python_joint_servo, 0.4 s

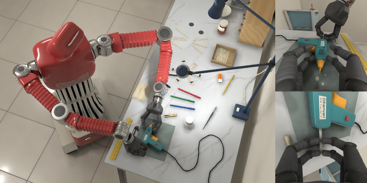R joints 108 -15 -78 37 78 -72 7, 731 186 13, 31 31 -90, 64 64 43, 1, tips 18 -9 131, 18 8 131, -18 9 130, -18 -9 131. L joints 109 81 -106 115 -26 7 -162, 631 284 35, 73 -63 -26, -66 -75 0, 44, tips 18 30 147, 18 -30 147, -18 -21 146, -18 22 146. Torso joints 178. Camera 1314 -70 1767, -46 20 -86, 41 91 -1
right.servo_j([1.886, -0.265, -1.363, 0.638, 1.361, -1.253, 0.114])
right.gripper.move(0.001)
right.move_thumb(0.018, -0.009, 0.131)
right.move_index(0.018, 0.008, 0.131)
right.move_middle(-0.018, 0.009, 0.130)
right.move_ring(-0.018, -0.009, 0.131)
left.servo_j([1.909, 1.421, -1.851, 2.012, -0.446, 0.119, -2.825])
left.gripper.move(0.044)
left.move_thumb(0.018, 0.030, 0.147)
left.move_index(0.018, -0.030, 0.147)
left.move_middle(-0.018, -0.021, 0.146)
left.move_ring(-0.018, 0.022, 0.146)
torso.move(0.178)

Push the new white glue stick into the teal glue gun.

right.servo_j([1.883, -0.266, -1.366, 0.669, 1.351, -1.255, 0.146])
right.gripper.move(0.000)
right.move_thumb(0.018, 0.010, 0.116)
right.move_index(0.018, -0.020, 0.107)
right.move_middle(-0.018, -0.019, 0.108)
right.move_ring(-0.018, 0.020, 0.104)
left.servo_j([1.908, 1.421, -1.850, 2.011, -0.445, 0.119, -2.826])
left.move_middle(-0.018, -0.003, 0.140)
left.move_ring(-0.018, 0.004, 0.140)
